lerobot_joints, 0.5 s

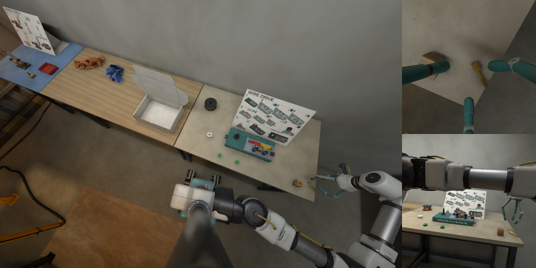R joints 97 114 -84 90 -89 97 -100, 256 -679 102, 4 4 -100, -25 -97 -4, 60, tips 0 -37 199, 31 18 200, -32 18 199. Torso joints 307. Base. Camera 88 -1 956, 35 8 -93, 21 -98 -1
{"j1.pos": 97.4, "j2.pos": 114.4, "j3.pos": -84.3, "j4.pos": 89.8, "j5.pos": -89.0, "j6.pos": 97.4, "j7.pos": -100.2, "grip.pos": 35, "thumb_x.pos": 0.0, "thumb_y.pos": -36.6, "thumb_z.pos": 199.4, "index_x.pos": 31.5, "index_y.pos": 18.3, "index_z.pos": 199.5, "middle_x.pos": -31.9, "middle_y.pos": 18.5, "middle_z.pos": 199.4, "t1.pos": 307.0, "forward.pos": 0.0, "left.pos": 0.0, "turn_left.pos": 0.0}

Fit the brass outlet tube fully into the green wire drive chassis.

{"j1.pos": 96.5, "j2.pos": 115.8, "j3.pos": -89.7, "j4.pos": 87.6, "j5.pos": -88.5, "j6.pos": 91.2, "j7.pos": -108.0, "grip.pos": 35, "thumb_x.pos": 0.0, "thumb_y.pos": -37.0, "thumb_z.pos": 199.4, "index_x.pos": 32.0, "index_y.pos": 18.6, "index_z.pos": 199.6, "middle_x.pos": -32.5, "middle_y.pos": 19.0, "middle_z.pos": 199.5, "t1.pos": 307.2, "forward.pos": 0.0, "left.pos": -0.1, "turn_left.pos": 0.0}
